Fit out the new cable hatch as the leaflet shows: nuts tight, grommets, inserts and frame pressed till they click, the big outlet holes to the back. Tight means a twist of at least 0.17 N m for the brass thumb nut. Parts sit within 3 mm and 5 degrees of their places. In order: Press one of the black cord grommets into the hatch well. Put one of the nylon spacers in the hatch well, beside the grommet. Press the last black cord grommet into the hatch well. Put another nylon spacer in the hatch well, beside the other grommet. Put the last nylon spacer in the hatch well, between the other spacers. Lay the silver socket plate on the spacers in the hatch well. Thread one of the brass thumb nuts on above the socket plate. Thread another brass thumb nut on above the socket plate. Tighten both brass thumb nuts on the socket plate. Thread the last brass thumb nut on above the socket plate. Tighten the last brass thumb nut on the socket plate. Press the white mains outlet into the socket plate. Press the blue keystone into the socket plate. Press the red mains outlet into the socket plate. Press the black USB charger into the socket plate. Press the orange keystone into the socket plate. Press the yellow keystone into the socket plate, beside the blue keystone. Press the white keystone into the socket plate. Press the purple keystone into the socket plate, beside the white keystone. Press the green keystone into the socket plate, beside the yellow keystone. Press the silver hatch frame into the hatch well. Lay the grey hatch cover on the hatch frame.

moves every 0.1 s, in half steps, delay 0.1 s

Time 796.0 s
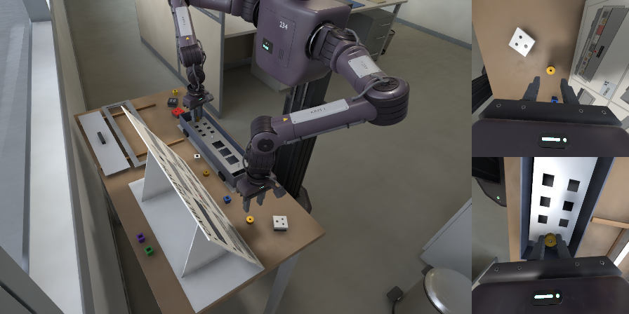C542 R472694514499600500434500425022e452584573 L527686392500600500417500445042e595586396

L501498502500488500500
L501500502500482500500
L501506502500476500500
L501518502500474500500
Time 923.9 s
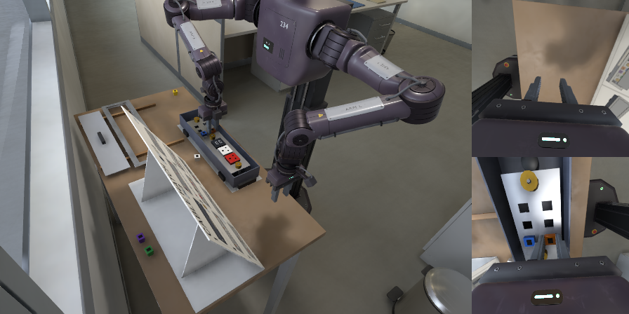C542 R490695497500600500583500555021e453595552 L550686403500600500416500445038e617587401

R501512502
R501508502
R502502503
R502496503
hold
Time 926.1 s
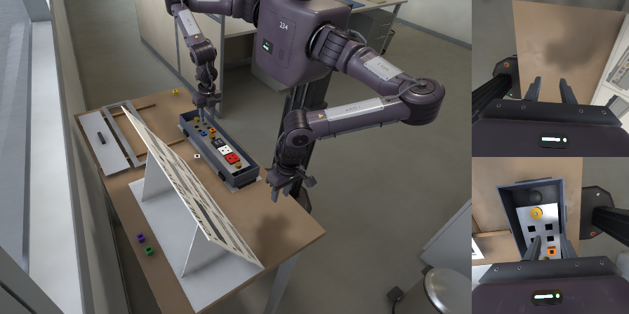C542 R482687510500600500585500553038e452589571 L550686403500600500416500445038e618588402

R429498622500508500500e548488646
R428498625500508500500e564498641
R427500623500508500500e575506625
R427500623501508502500
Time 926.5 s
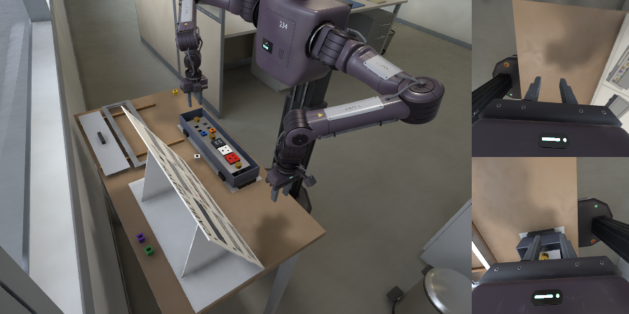C542 R466687537500600500588500548038e462587604 L550686403500600500416500445038e618588402

R429500622501508502500
R431504621500508500500
R434512615500506500500
R443522600503506501500
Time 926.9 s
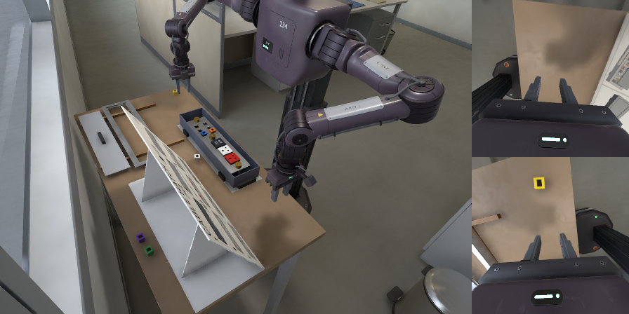C542 R450688563500600499591500542038e481590624 L550686403500600500416500445038e618588402

R453526577
R468526552501504502500
R483520529
R494510513
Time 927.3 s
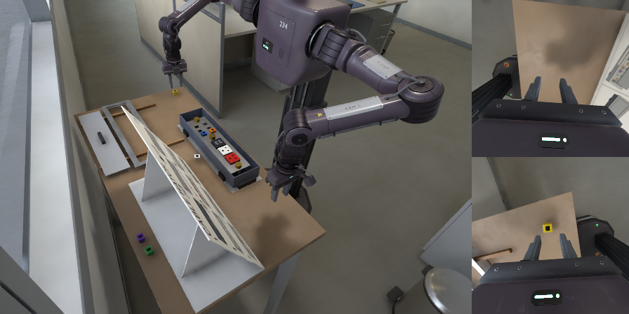C542 R439693581500600500592500539038e486591628 L550685403500600500416500445038e617588401

hold
R503498501
hold
hold
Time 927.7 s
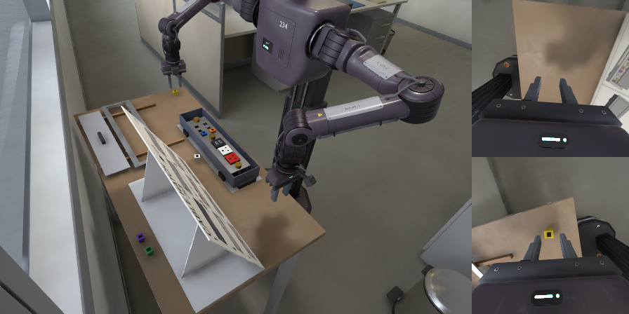C542 R438695583500600500592500538038e486591628 L550686403500600500416500445038e617588401

hold
R502498499
R502498496
hold
hold
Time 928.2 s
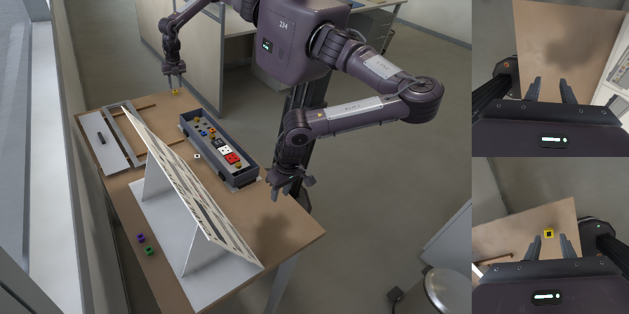C542 R438695583500600500592500538038e486591628 L550686403500600500416500445038e617588401

hold
R500504500
R497510499499498498500
R497520499
R499530498500498500500
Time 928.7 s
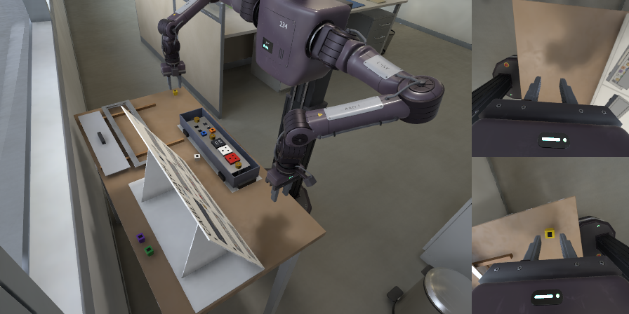C542 R437696582500600500592500539038e484591627 L550685403500600500416500445038e617588401

R502528499
R501520502
R503510501
R503502501
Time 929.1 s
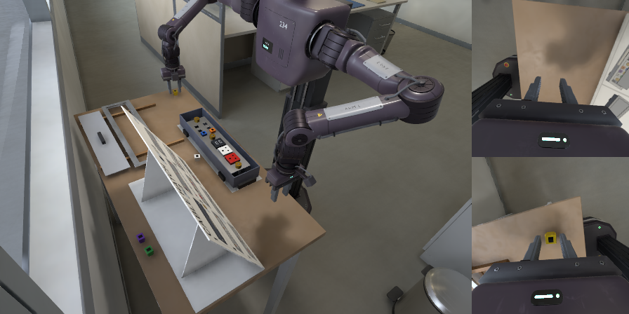C542 R437702582501600500592499540038e481591625 L550686403500600500416500445038e617588401

hold
hold
R503498501500500500462
hold
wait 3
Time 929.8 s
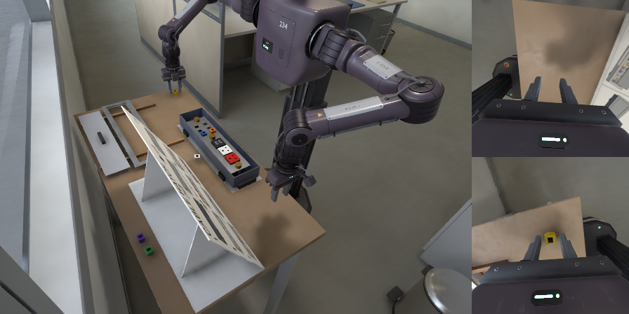C542 R437702582500600500592500540032e481591625 L550686403500600500416500445038e617588401

hold
R502496499
R505484490
R512466477
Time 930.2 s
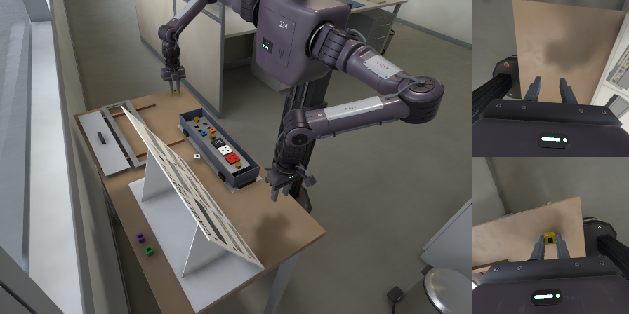C542 R437702582500600500592500540021e481591625 L550686403500600500416500445038e617588401

R521440457500498500500
R532422436500496500500
R543430413500494500500
R553450394500492500500
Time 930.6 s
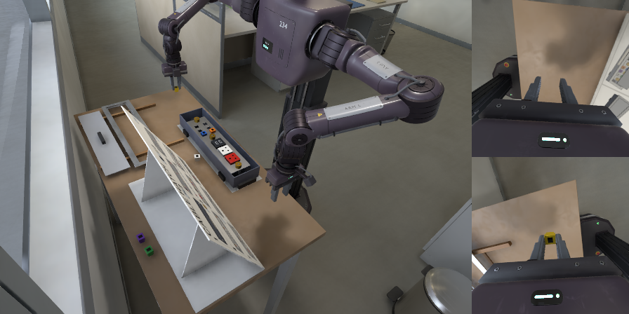C542 R441690573500600500591500541021e483591626 L550685403500600500416500445038e617588401

R557474382500492500500
R558492379500492500500e418486419
R558498376499492498500e417484401 Le499502498
R559498378499494498500e423488388
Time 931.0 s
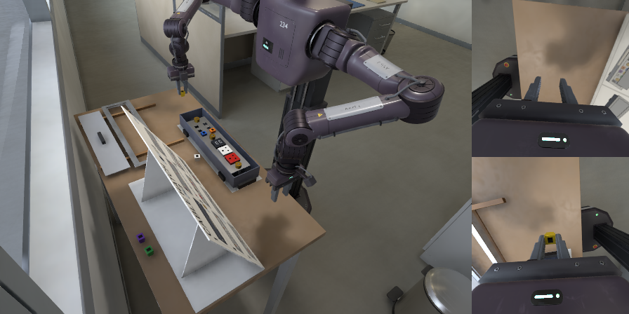C542 R455683544500600500588500547021e465587608 L550685403500600500416500445038e617587401

R560498379500494500500e433498377
R559498378498492501500e445500365
R556498384497492499500e461504369
R553498394497494499500e476504375
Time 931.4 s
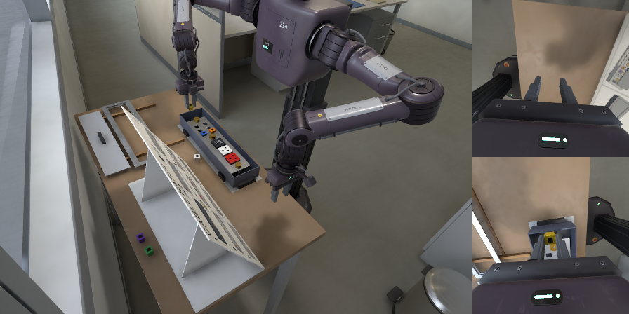C542 R466684520500600500586500551021e455587587 L550686403500600500416500445038e618588402

R543500413500496500500
R532500436500496500500
R521502462
R510508482497498499500
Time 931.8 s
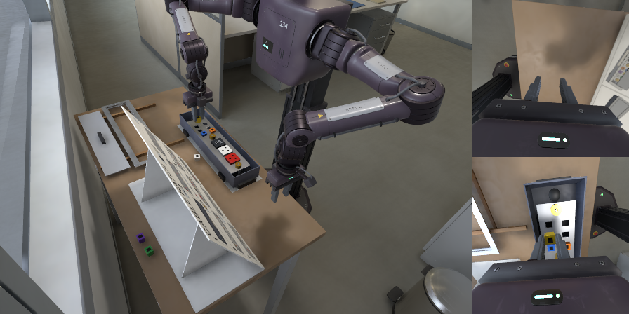C542 R476684500500600501584500554021e452588564 L550686403500600500416500445038e618587402

R503514493
R500518500
R501516502
R501512502
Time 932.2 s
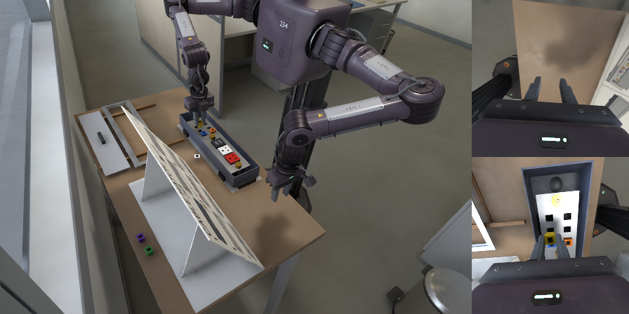C542 R477687497500600500583500555021e452590561 L550686403500600500416500445038e618587402

R499506503
hold
hold
hold
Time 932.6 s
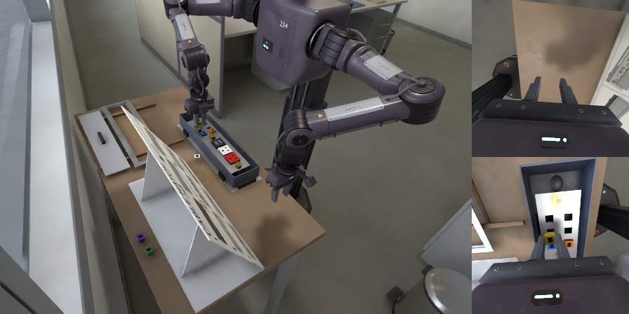C542 R477688497500600500583500555021e452591561 L550686403500600500416500445038e618587402

hold
hold
R500500504
hold
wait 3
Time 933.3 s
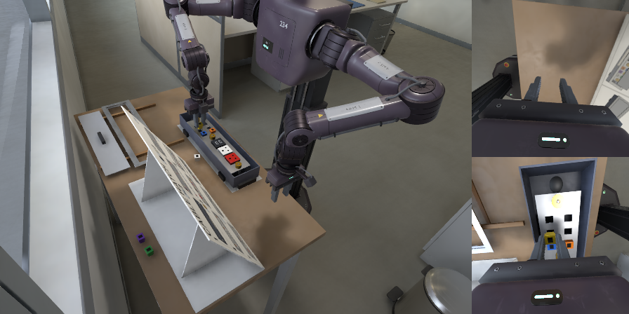C542 R477688497500600500583500555021e452591561 L550686403500600500416500445038e618587402

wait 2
R502506503501500502500
R502514503
R501518502
R501514502
R499508503
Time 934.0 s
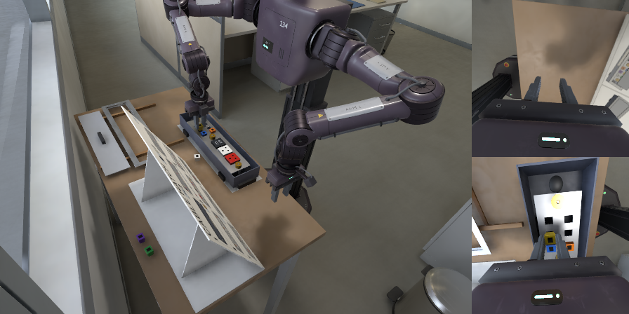C542 R477691497500600500583500555021e452593560 L550686403500600500416500445038e618587402

hold
R498502501
R500504500
R501504502
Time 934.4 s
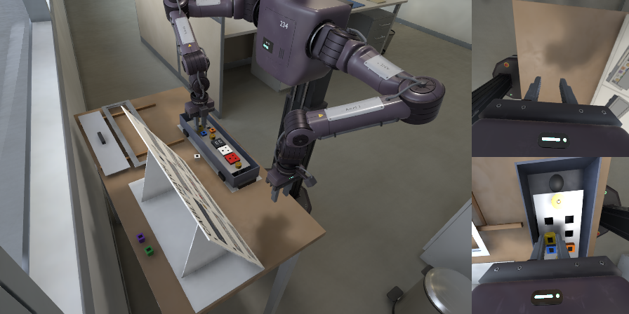C542 R477692497500600500583500555021e452593559 L550686403500600500416500445038e618587402

R502502503
R501502506
R501504506
R500506504
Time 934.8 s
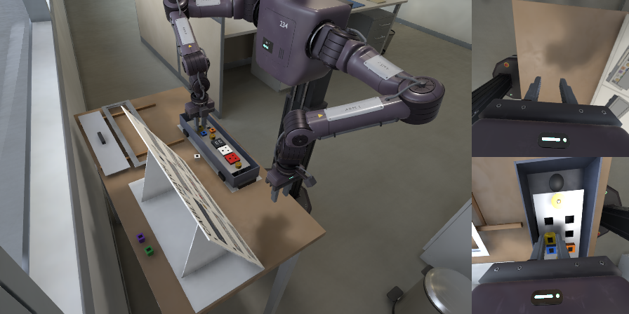C542 R477693497499600500583501555021e452593560 L550686403500600500416500445038e617587401

R500508504
R500508504
hold
hold
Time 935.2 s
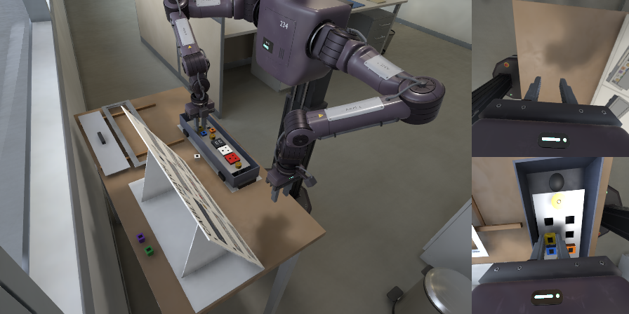C542 R477693497499600500583501555021e452594559 L550686403500600500416500445038e618587401

R500510504
R500514504
R500518504
R500522504
hold
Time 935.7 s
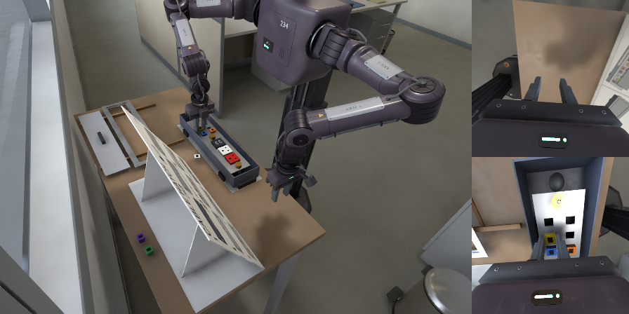C542 R477695497499600500583501555021e452595559 L550686403500600500416500445038e617587401

hold
R500510504
R500506504
R500500504
R500496504
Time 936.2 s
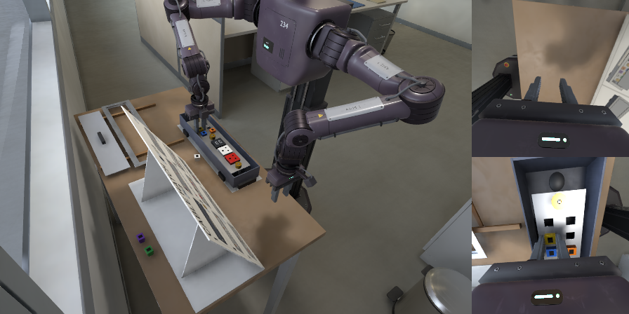C542 R477695497500600500583500555021e452595559 L550686403500600500416500445038e617587401

R500494504e500492496
Re500492493
hold
hold
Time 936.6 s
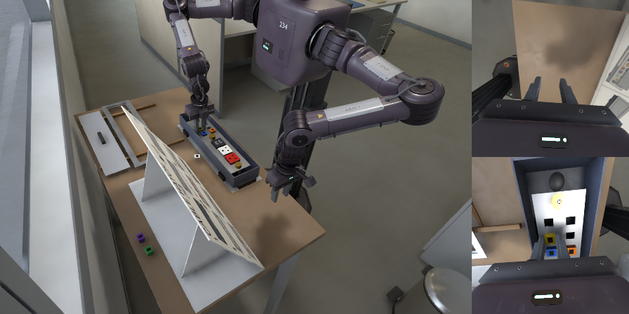C542 R477695497500600500583500555021e452594559 L550686403500600500416500445038e618588402

R502494503500500500511
hold
hold
hold
R501498502
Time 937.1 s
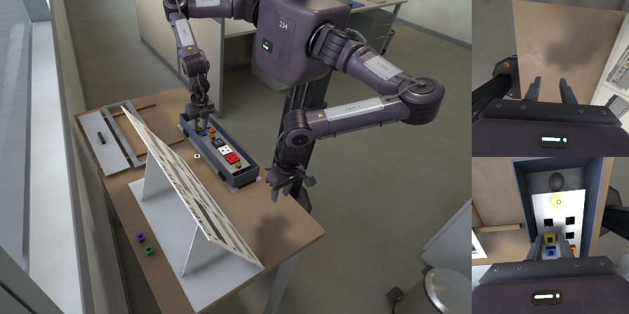C542 R477694497500600500583500555032e452594559 L550686403500600500416500445038e618588402

hold
R499498503
R500482500
R501464495500502500500
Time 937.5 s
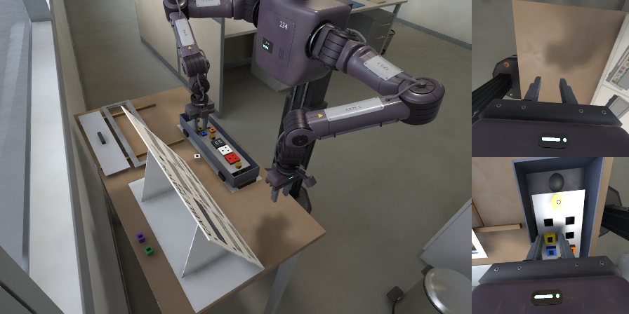C542 R477694497500600500583500555032e452594559 L550686403500600500416500445038e618588402

R501448478500508500500
R501444455500516500500e505460457 Le496498500
R500460426500526500500e513464425
R499484402500532500500e520476406
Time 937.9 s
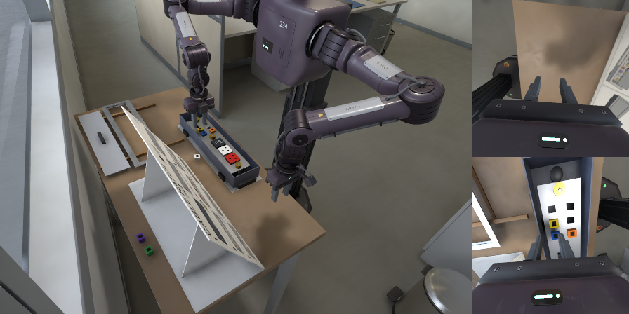C542 R477683490500600500588500547032e452588555 L550686403500600500416500445038e618588402

R500508395500534500500e532492394
R498526403500532500500e535510404
R499542428498524501500e529532429
R501550455498516501500e525540452
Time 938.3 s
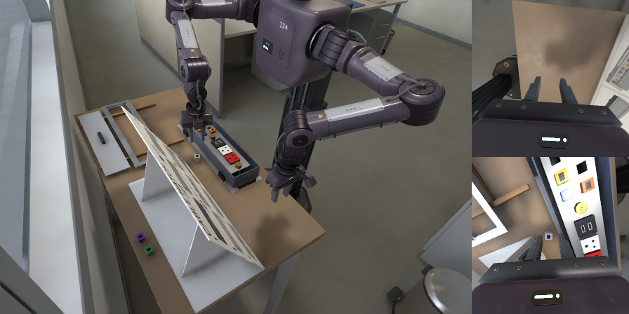C542 R477688466500600501597500523032e460588531 L550686402500600500416500445038e618588402

R500544481498508501500e516534472
R500530496e509518488
R499514503e504506495
Re501504497 Le495502496
